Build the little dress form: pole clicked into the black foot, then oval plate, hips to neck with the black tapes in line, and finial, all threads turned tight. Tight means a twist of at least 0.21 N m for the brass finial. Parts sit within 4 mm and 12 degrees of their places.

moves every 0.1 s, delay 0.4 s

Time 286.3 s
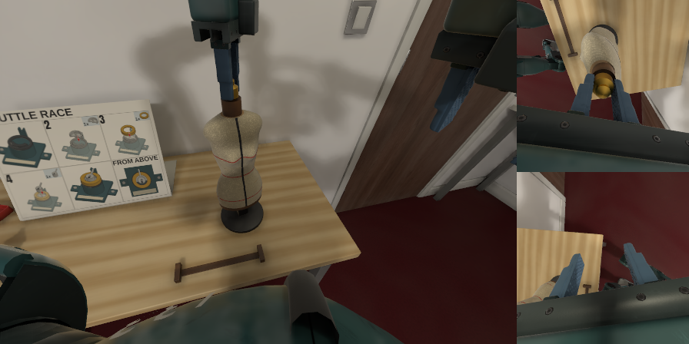C543 R556526290537590522551500414057e603481247 L489531334500600500530500595025e426481294 E511543

L501500500498553501500
L501500500498553501500
L501500499498554501500e500510509
L500500499499554501500
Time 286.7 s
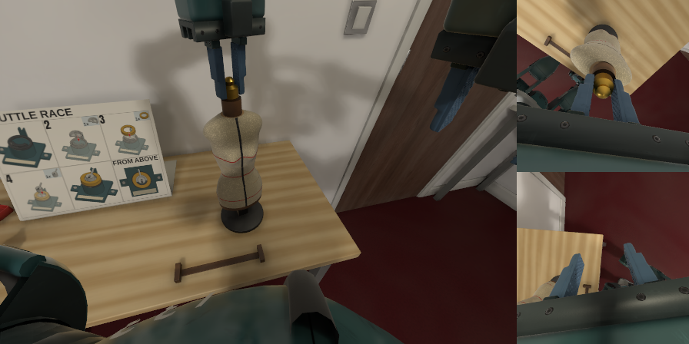C543 R556526290537590522551500414057e603481247 L489531334501600501589499546025e423487299 E511543

L500500499499554501500
L500500500499553501500
L501500500499553502500e502509507
L501500500499554502500
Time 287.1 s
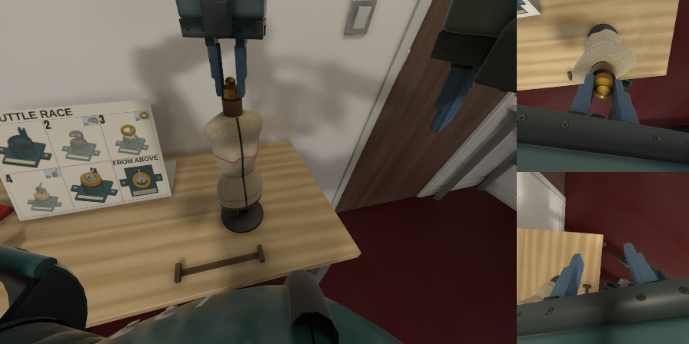C543 R556527290537590522551500414057e603481247 L489531334501600500595499469025e422492303 E511543

L501500500499554501500e502507506
L500500500499554501500e501501501
L500500499499554501500
L501500499499554501500e502499500
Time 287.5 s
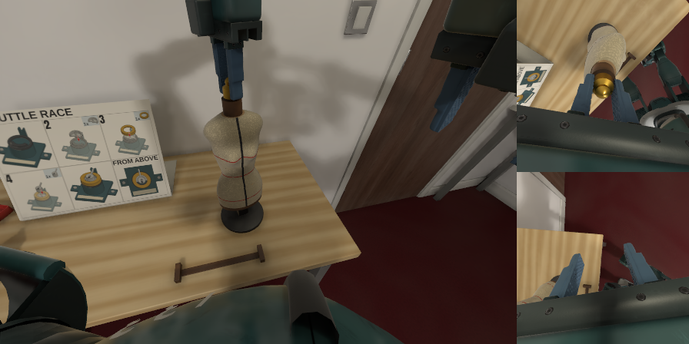C543 R556526290537590522551500414057e603481247 L489531334501600500544500410025e422497307 E511543

L501500500499553501500
L501500499499553501500e501499500
L500500500499553501500e501498499
L500500499499554501500e501498499
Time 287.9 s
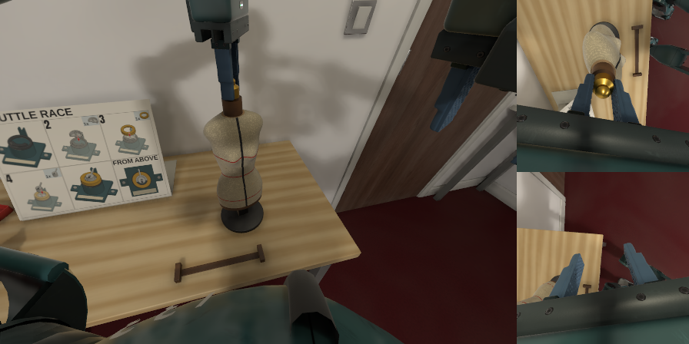C543 R556526290537590521551500414057e603481247 L489531334501600500466500406025e422498308 E511543

L500500500499554501500e502499500
L501500500499554502500e502501501
L501500499499553502500e503499500
L500500499499554502500
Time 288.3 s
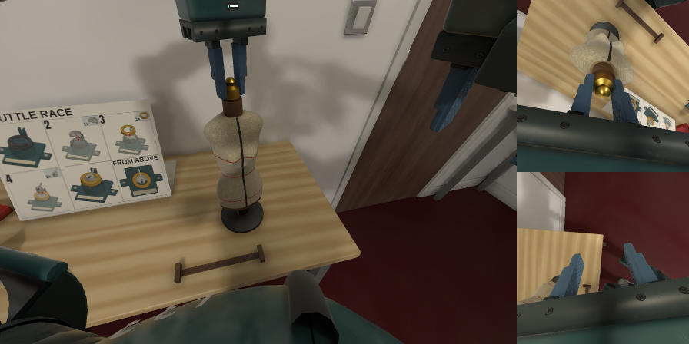C543 R556527290537590522551500414057e603481247 L489531334501600500409501459025e422498308 E511543

L500500500499554502500e502506505
L500500500499554501500
L500500499500550501500
L500500499500531501500
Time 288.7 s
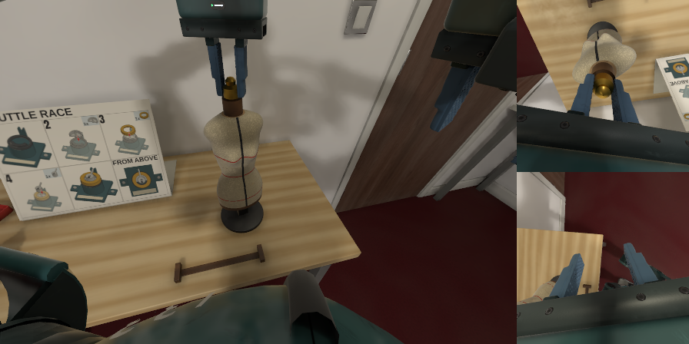C543 R556526290537590522551500414057e603481247 L489531334501600500407501536025e422498308 E511543

L501500500
L501500500500502501500
hold
hold
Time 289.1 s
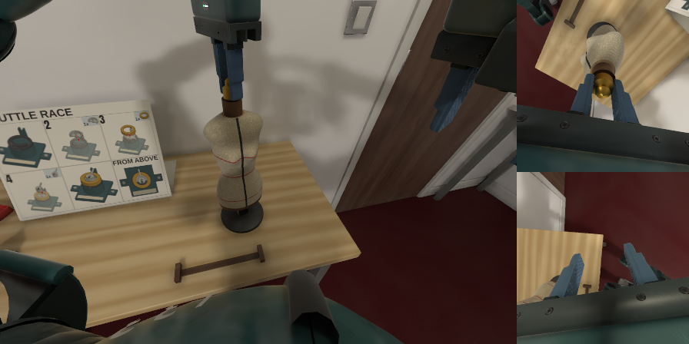C543 R556527290537590522551500414057e603481247 L489531334501600500449501586025e422503311 E511543

L500500500500500501513
hold
hold
hold
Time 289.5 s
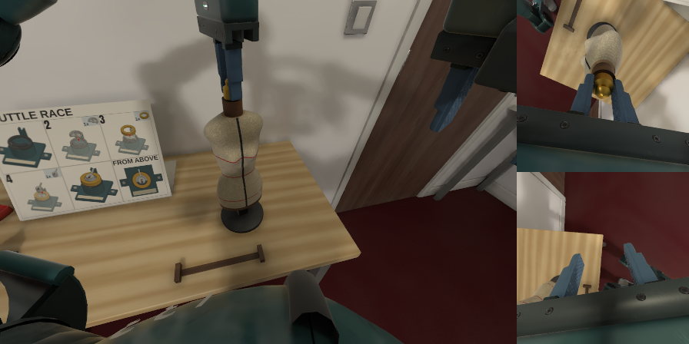C543 R556527290537590522551500414057e603481247 L489531334501600500451501587025e423503311 E511543

L500500500500496501500
L500500500500477500500e500493496
L500500500501457500500
L499500500501447500500
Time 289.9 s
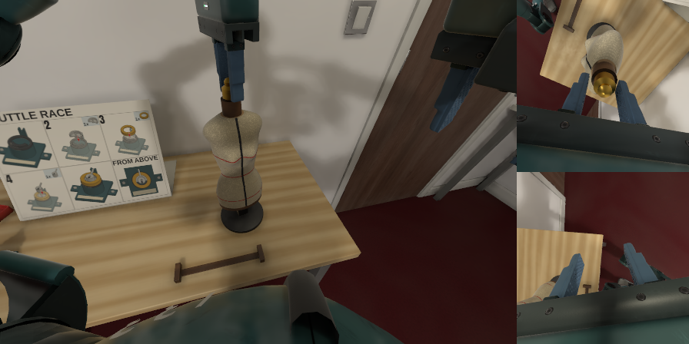C543 R556527290537590522551500414057e603481247 L489531334500600500451500587038e423502311 E511543

L500500500501445499500e499489492
L500500500501445499500
L500500500501445500500
L500500500500445500500e500488492
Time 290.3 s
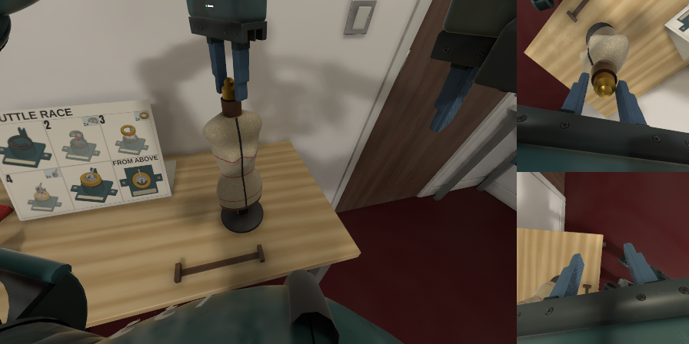C543 R556527290537590522551500414057e603481247 L489531334500600500413500550038e423499309 E511543

L500500500501444499500
L499499500501445499500
L499500500501446500500e502488490
L500500500501445500500
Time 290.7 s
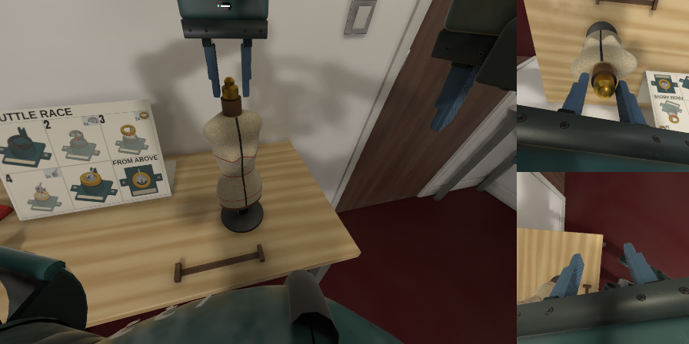C543 R556526290537590522551500414057e603481247 L489531334500600500404500470038e423494305 E511543

L500500500501445500500
L500500501501445499500e503487489
L500500501501445499500
L500499500501445500500
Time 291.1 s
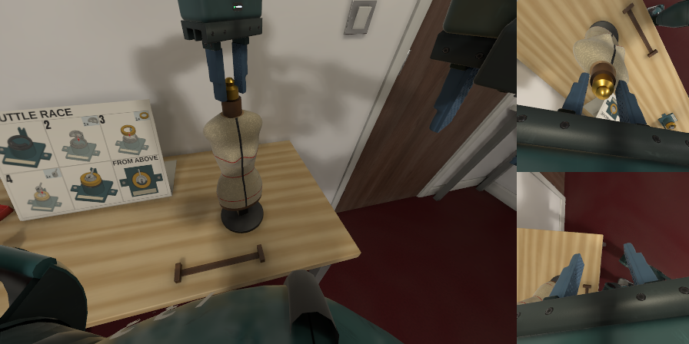C543 R556527290537590521551500414057e603481247 L489531334500600500456500410038e423489301 E511543

L499500500501445500500e505487488
L499500500501445500500
L500499500501445500500e503493492
L500499500501446500500
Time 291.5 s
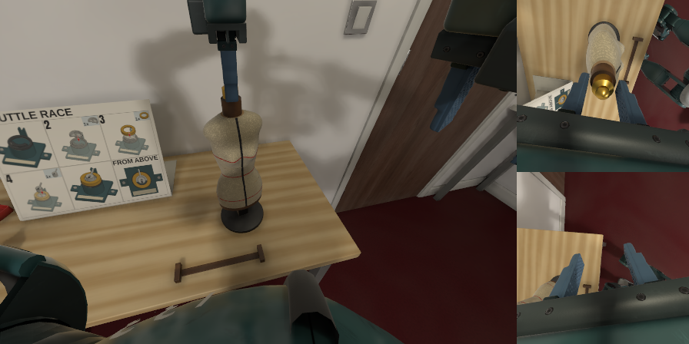C543 R556526290537590522551500414057e603481247 L489531334500600500536500407038e425484297 E511543

L500500500501445499500e500498498
L500500500501446499500e498502502
L500500500501445500500e500501501
L500500500501445500500e501499499
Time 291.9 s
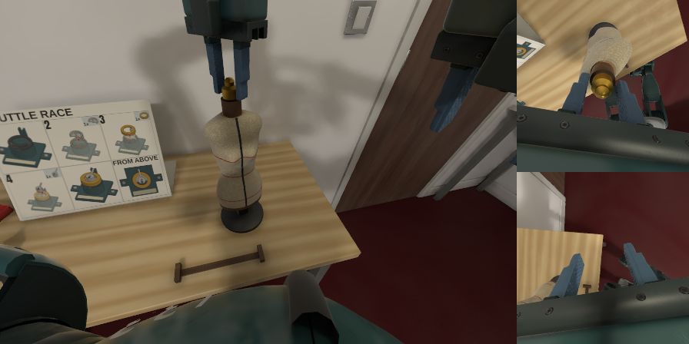C543 R556526290537590521551500414057e603481247 L489531334500600500593500463038e427480293 E511543

L500500500501445500500e500501501
L500500500501446500500e499502502
L500500500501448500500e500500500
L500500500501459500500
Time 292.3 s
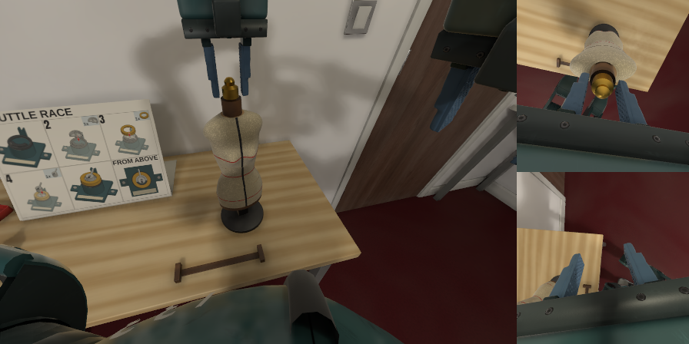C543 R556526290537590522551500414057e603481247 L489531334500600500590500543038e427480293 E511543

L500500500500472500500e499502502
L500500500500486500500
hold
hold
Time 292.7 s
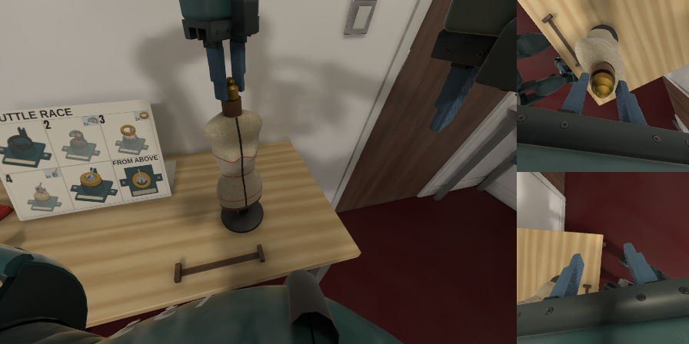C543 R556526290537590522551500414057e603481247 L489531334500600500538500592038e427480293 E511543

L500500499500500500462
L500500500
hold
hold
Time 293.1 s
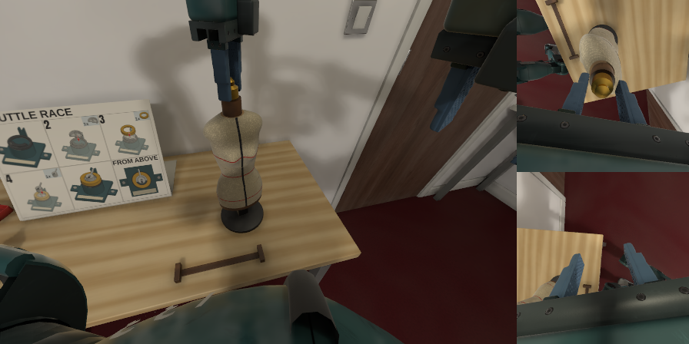C543 R556526290537590522551500414057e603481247 L489531334500600500527500596038e426481294 E511543

L500500500500504500500
L500500500500522500500
L500500500499542500500
L501500500499551500500
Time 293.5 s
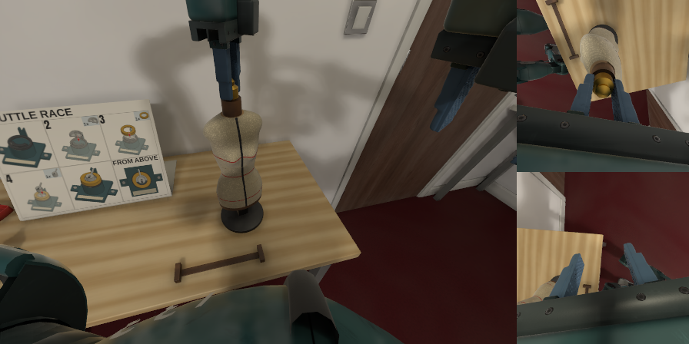C543 R556526290537590522551500414057e603481247 L489531334500600500526500596025e426481294 E511543

L501500500499552500500
L501500500498553501500
L501500500498553501500
L500500500498552501500e499510509
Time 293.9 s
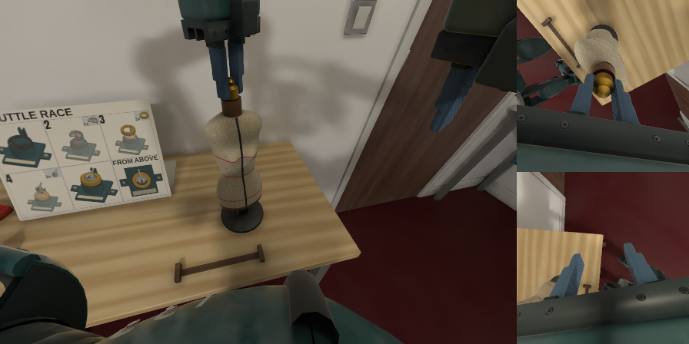C543 R556526290537590522551500414057e603481247 L489531334500600501570499571025e424485297 E511543

L500500499498553501500
L501500499499553501500
L501500500499553501500
L501500500499552501500
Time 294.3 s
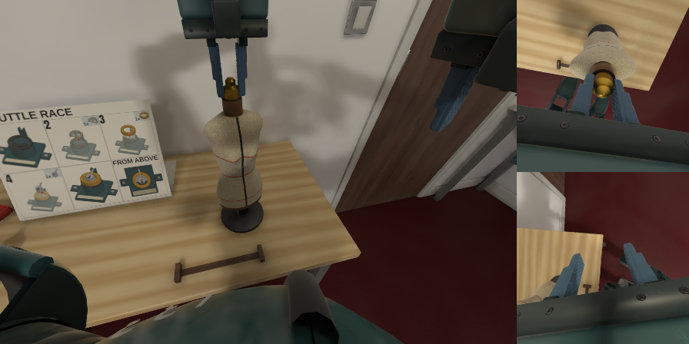C543 R556526290537590522551500414057e603481247 L489531334501600500600499501025e423490302 E511543

L500500500499553501500e501509507
L500500499499553501500
L501500499499552501500e502506505
L501500500499552501500e502500501
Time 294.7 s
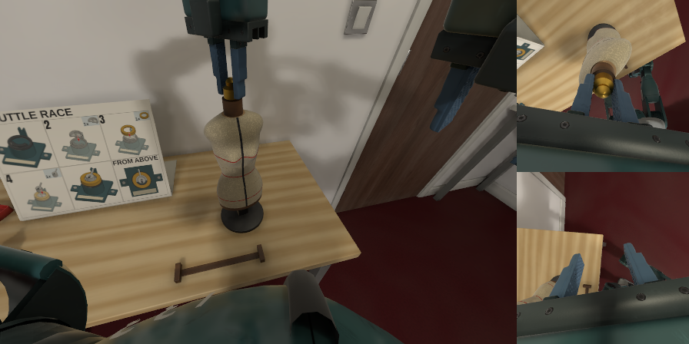C543 R556526290537590522551500414057e603481247 L489531334501600500571500430025e422495306 E511543

L501500500499553501500
L500500499499553501500e502499500
L500500500499553501500e501499499
L501500500499552501500e501497498
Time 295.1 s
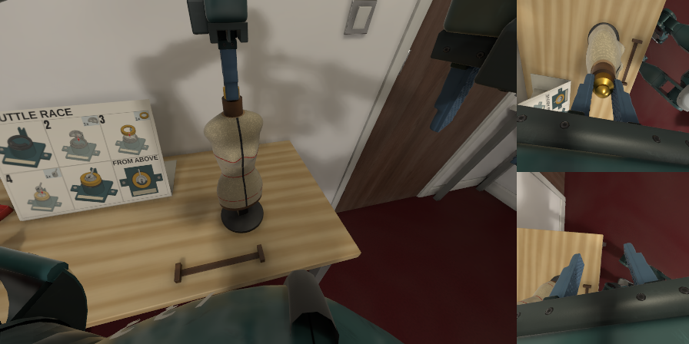C543 R556527290537590522551500414057e603481247 L489531334501600500501500400025e422498308 E511543

L501500500499552501500
L501500499499553501500e501499500
L500500500499552501500e501498499
L500500499499552501500e501501501
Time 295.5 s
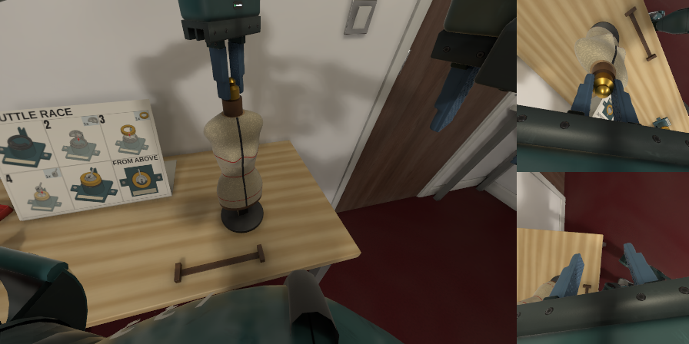C543 R556526290537590522551500414057e603481247 L489531334501600500430501429025e422498308 E511543

L500500500499552502500e502500500
L500500500499553502500
L501500499499553501500e502506505
L500500500499553501500
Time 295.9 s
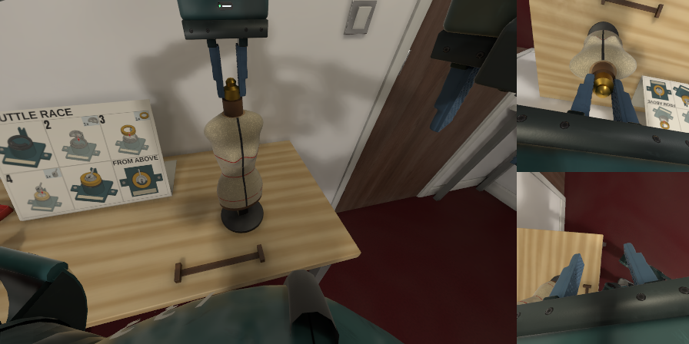C543 R556526290537590522551500414057e603481247 L489531334501600500400501499025e422498308 E511543

L500500499500549501500
L501500500500531501500
L501500500
hold
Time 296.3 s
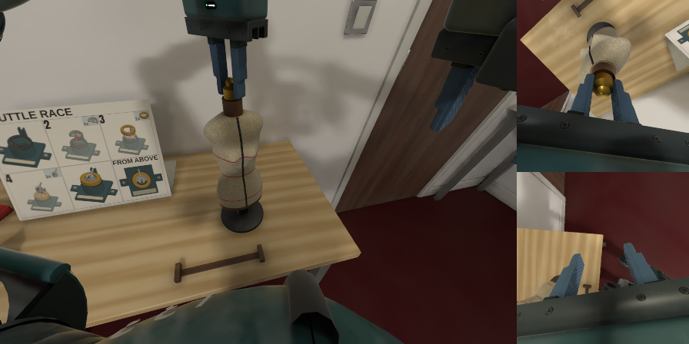C543 R556526290537590522551500414057e603481247 L489531334501600500429501570025e423501310 E511543

hold
L500500500500500501513
hold
hold
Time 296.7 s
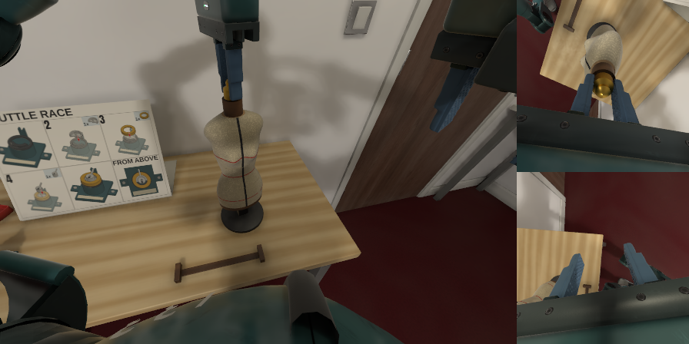C543 R556527290537590522551500414057e603481247 L489531334501600500451501587025e423503311 E511543

L500500500
L500500500500496500500
L500500500500477500500e499493495
L500500500501457500500
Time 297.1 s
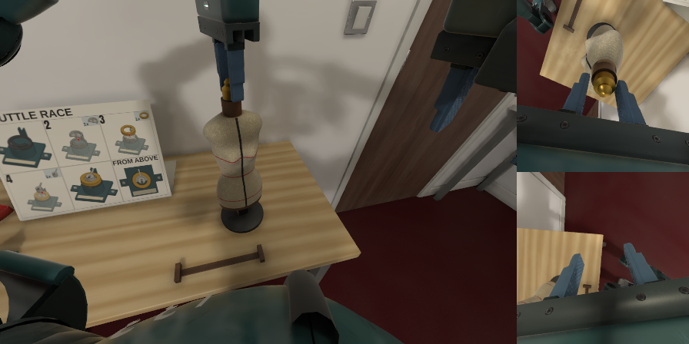C543 R556527290537590522551500414057e603481247 L489531334500600500451500587038e423502311 E511543

L500500500501447500500
L500500500501445499500e499489493
L499500500501445500500
L499500500501445500500
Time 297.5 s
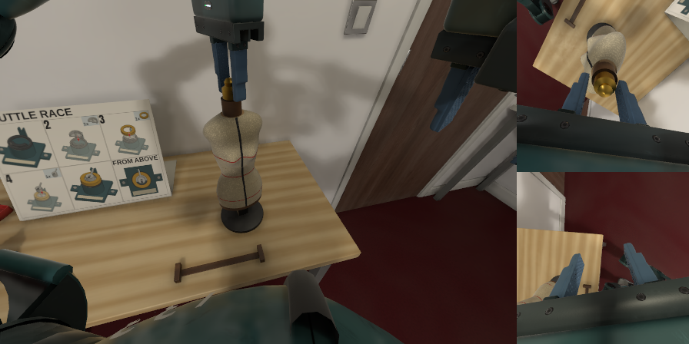C543 R556526290537590522551500414057e603481247 L489531334500600500425500566038e423500309 E511543

L500500500501445499500e500488491
L500500500501445499500
L500500500501445499500
L500500501501446500500e502488491
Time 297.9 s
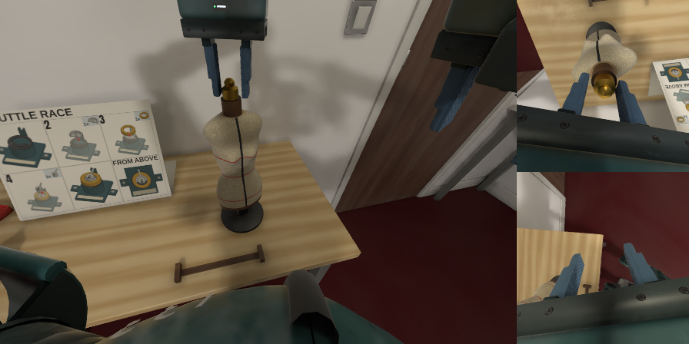C543 R556526290537590522551500414057e603481247 L489531334499600500400500491038e423496307 E511543

L500500500500445500500
L500499500501445499500e502487489
L499500500501445499500
L499500500501445500500
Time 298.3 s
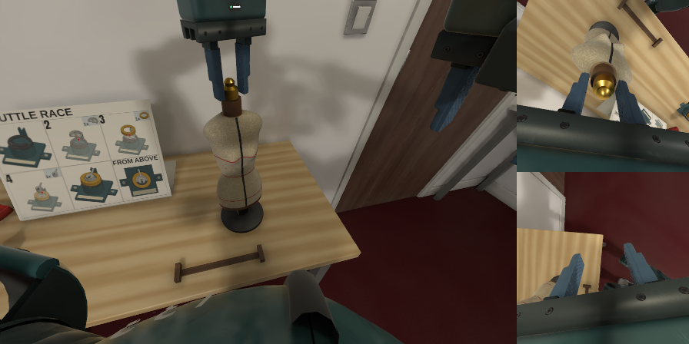C543 R556526290537590522551500414057e603481247 L489531334500600500439500421038e423491302 E511543

L500500500501446500500e506487488
L500499500501445500500
L500499500501445500500
L500500501501445500500e503492493
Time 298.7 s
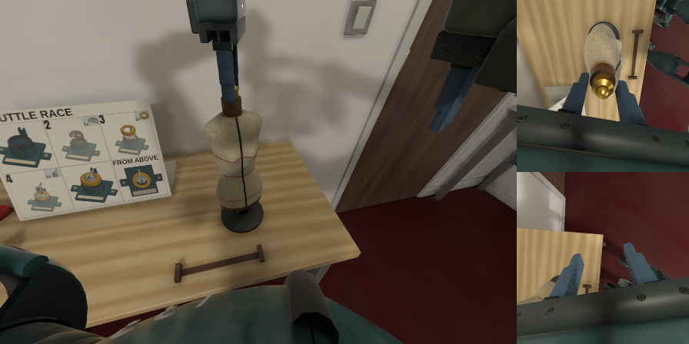C543 R556527290537590522551500414057e603481247 L489531334500600500516500401038e424486298 E511543

L500500501501445500500e500498498
L499500500501446500500
L499500500501445499500e499500499
L500500499501445499500e498502502
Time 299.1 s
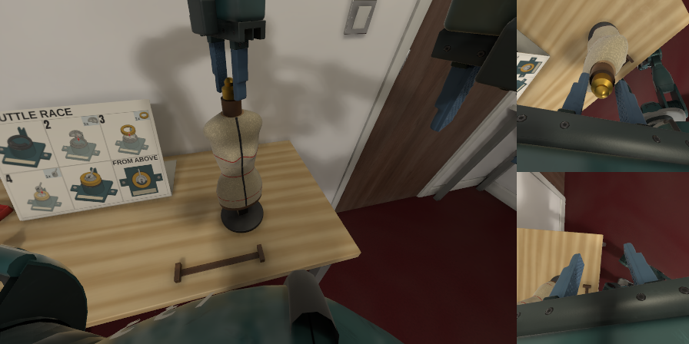C543 R556526290537590522551500414057e603481247 L489531334500600500584500445038e427481294 E511543

L500501500501446500500e500500500
L500500500501445500500e501499500
L501500500501445500500e500501501
L500500500501447500500e501500500
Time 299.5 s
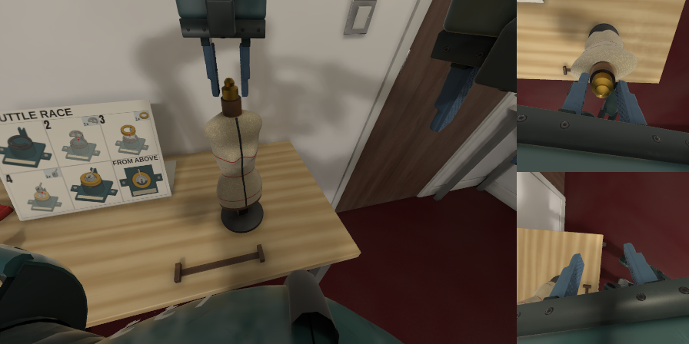C543 R556526290537590522551500414057e603481247 L489531334501600500597500523038e426481293 E511543

L500500500501459500500
L500500500500473500500e499502502
L500500500500486500500
hold
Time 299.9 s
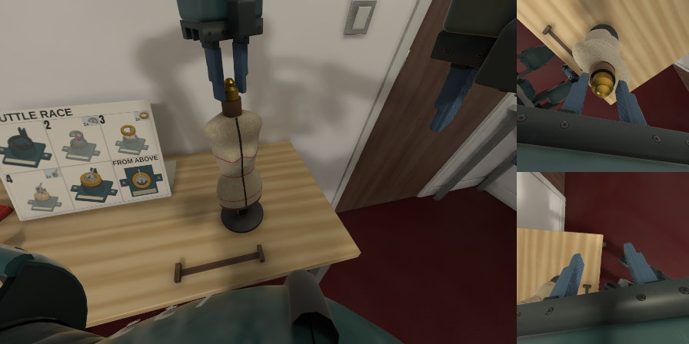C543 R556526290537590522551500414057e603481247 L489531334500600500550500586038e427480293 E511543

hold
L500500499500500500462
hold
hold
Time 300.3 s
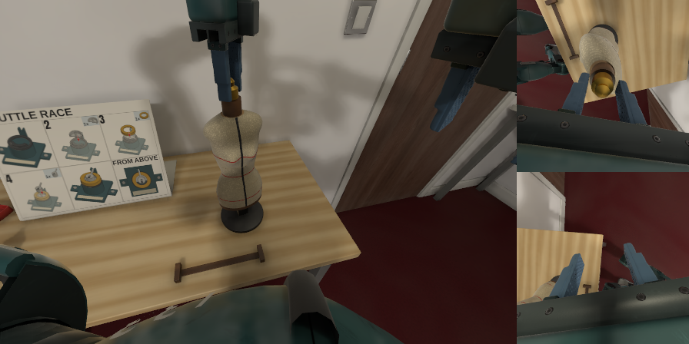C543 R556526290537590522551500414057e603481247 L489531334500600500527500596038e426481294 E511543

hold
hold
hold
L500500500500504500500
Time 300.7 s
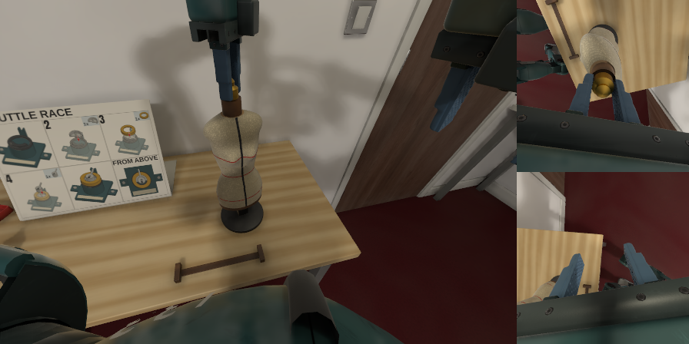C543 R556526290537590522551500414057e603481247 L489531334500600500526500596026e426481294 E511543

L500500500500522500500
L501500500499541500500
L501500500499550500500
L501500500499553500500
L500500500498553501500
